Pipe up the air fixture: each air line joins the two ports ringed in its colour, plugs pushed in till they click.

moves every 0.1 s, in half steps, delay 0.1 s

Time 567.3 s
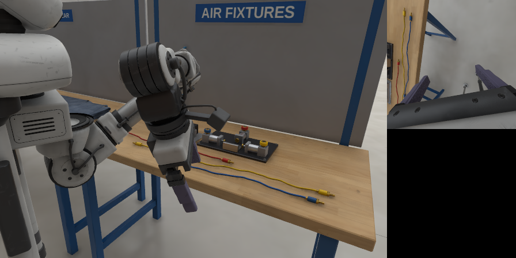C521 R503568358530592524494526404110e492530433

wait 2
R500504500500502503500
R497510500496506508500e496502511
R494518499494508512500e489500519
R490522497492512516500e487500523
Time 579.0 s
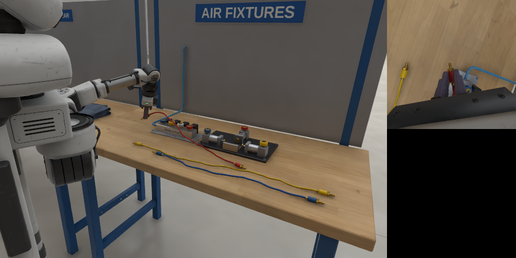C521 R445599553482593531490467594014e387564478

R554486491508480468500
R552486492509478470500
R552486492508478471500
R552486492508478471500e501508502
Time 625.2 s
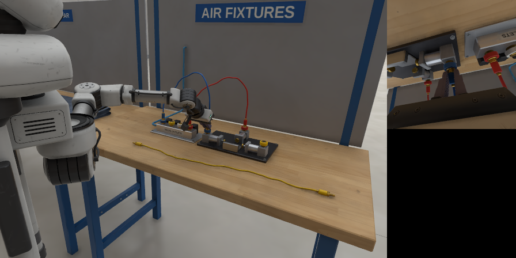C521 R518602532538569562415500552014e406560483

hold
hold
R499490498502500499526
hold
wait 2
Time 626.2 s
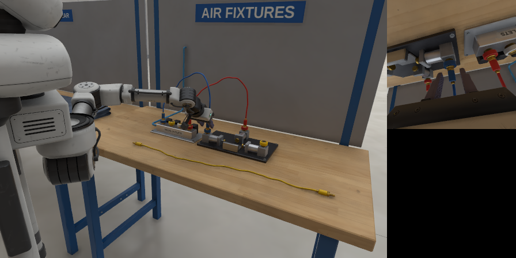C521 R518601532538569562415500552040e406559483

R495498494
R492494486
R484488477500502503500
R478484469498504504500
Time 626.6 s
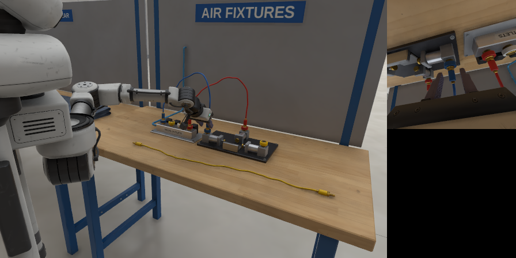C521 R516599529538569562415499553040e404558483

R473484465497506510500
R467488468495510517500e476472486
R463494476495516522500e478468485
R459500487493520526500e480472485
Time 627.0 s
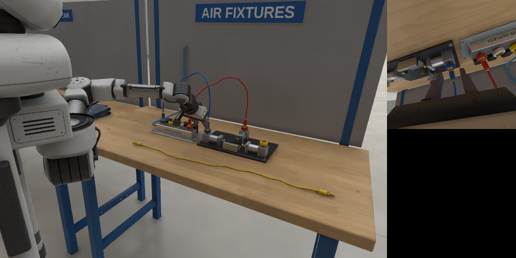C521 R509597523535574557420492559040e399553480

R457506493492522529500
R455508497494522531500
R453508499494522531500
R453508499492522532500e490502497
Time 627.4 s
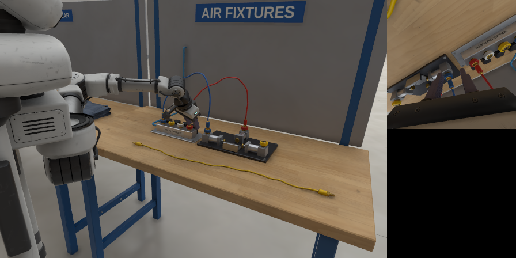C521 R499598522525584548434479572040e395550477

R454506500492522529500e492518503
R454508500492522529500e496508501
R453508499494522531500e498494497
R453506499494522531500
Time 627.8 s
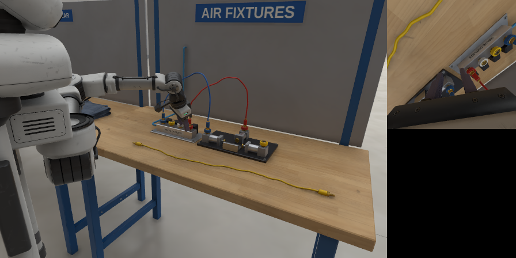C521 R489600521513591540453470583040e394551477

R452508500492520532500
R452506500492520532500e500500500
R453504499494522531500e498514504
R452504500494522531500e497510502
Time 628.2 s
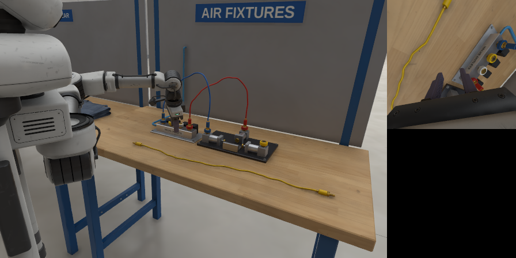C521 R479601521498594534474467591040e393551477

R452506500494522531500e499496498
R452506500494522531500e501484494
R452504500494522531500
R453504502492522529500
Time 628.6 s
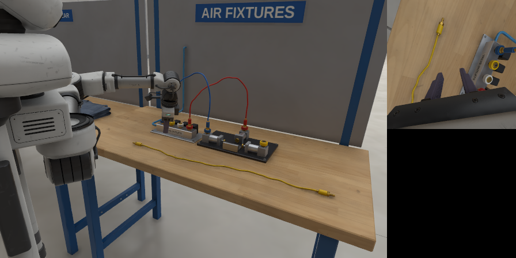C521 R470602521484594531494468595040e393550477

R453504502492520529500
R452504500494520531500
R452502500492522532500
R453502502492522532500
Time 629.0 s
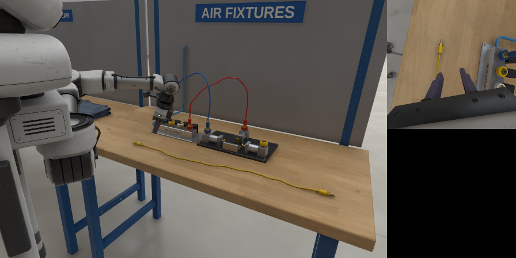C521 R459603521468590529516474595040e393547475

R453502502494522531500e501480492
R453502502494522531500e495492494
R454502503494522531500e492498496
R456506502492522529500e492498496
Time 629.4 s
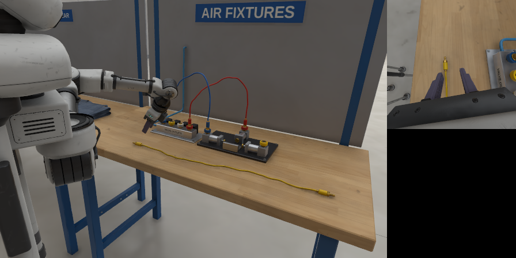C521 R448603522451581532538487591040e392545474

R463510501494518525500e493506501
R471516502495514522500
R481522502495512517500
R490522500497508510500e507492499
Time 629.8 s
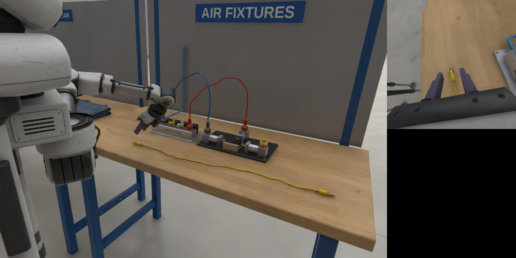C521 R441607522442574535550499587040e391546474

R497518500e507492499
R500512500
R500508500500500500500
hold
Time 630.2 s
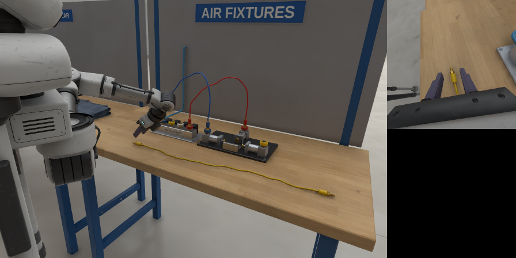C521 R441609522441573535551500586040e392545474

hold
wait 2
R497510500500498500487
R496520501500494500500
R494532502500492500500
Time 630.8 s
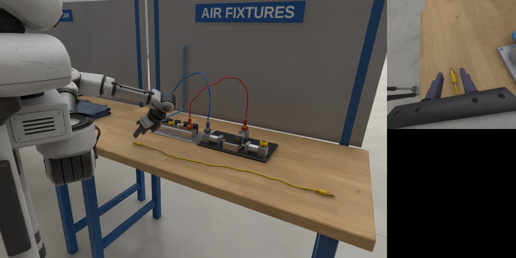C521 R441611522441573535550500586040e392547475

R494538502500492500500
R496538501
R498532501500496500500
R500522500
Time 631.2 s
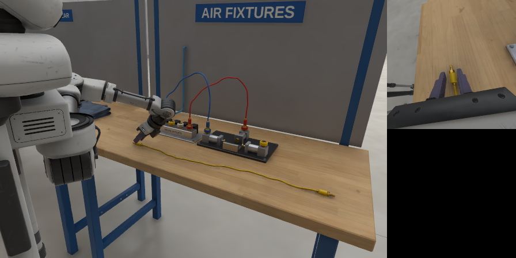C521 R439618522439573532546500589027e393551477

R500514500
hold
R500502500
hold
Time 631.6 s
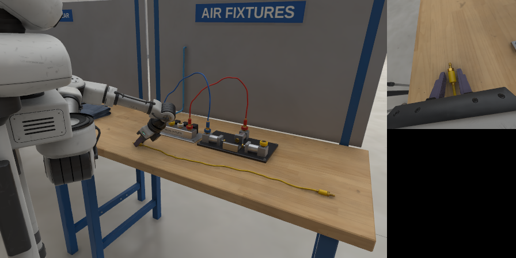C521 R440621522439573531545500589027e393553478

hold
R500500500500500500473
hold
hold
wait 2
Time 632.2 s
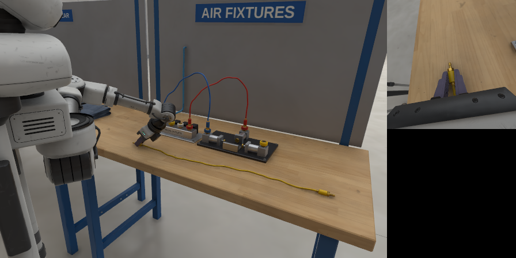C521 R440621522439573531545500589014e393553478

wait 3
R500492500
R501480502
R505462506e504474492
R510448513502500499500
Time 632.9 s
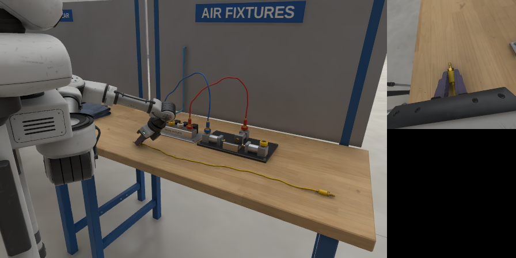C521 R440618523439573531545500589014e393550477

R518442519502496493500
R520444522504492489500
R520454522506486482500
R520466520508482478500
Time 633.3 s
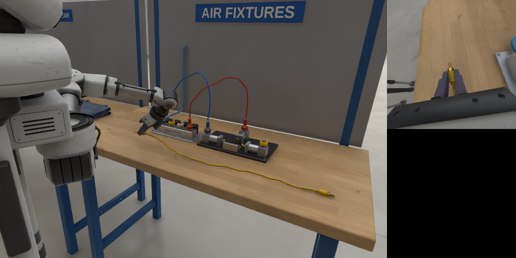C521 R443608526442575531543496590014e395547476

R519476518509480473500
R518484516509478470500e489502496
R519488518509476470500
R520488520511478471500
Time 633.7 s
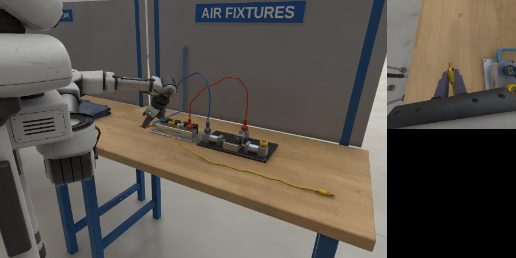C521 R447602530454585527524482595014e393547475

R520490520512478470500
R520490520511478469500
R522488521509476470500
R522488521509476470500
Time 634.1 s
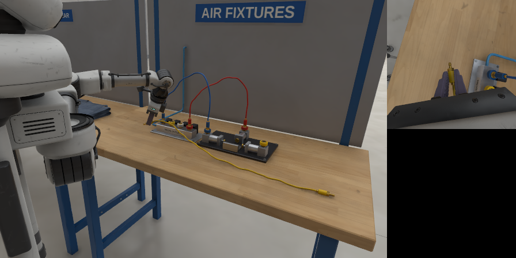C521 R451599534468590528506472596014e391550475

R522488521511478469500e486510498
R522488521511478469500e485508497
R522488521511478471500
R522488521511478471500
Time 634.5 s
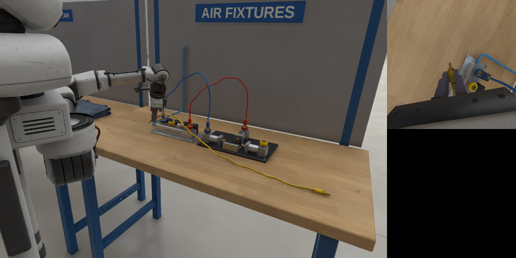C521 R457597539486594531479466592014e388553475

R522488521511478469500
R522486521511478469500
R520486522509476470500
R521486524509476470500e488514497
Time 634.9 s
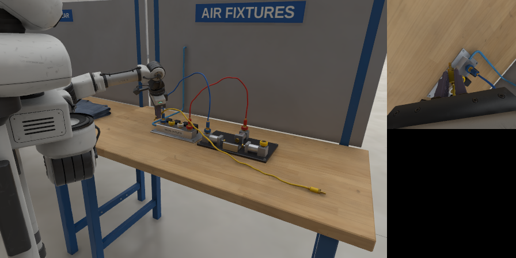C521 R461594543499593537460466585014e385556475

R521486524511478469500e488514497
R522486521511478469500e489518499
R520490522509478470500e490522500
R521492524511478471500e490524500
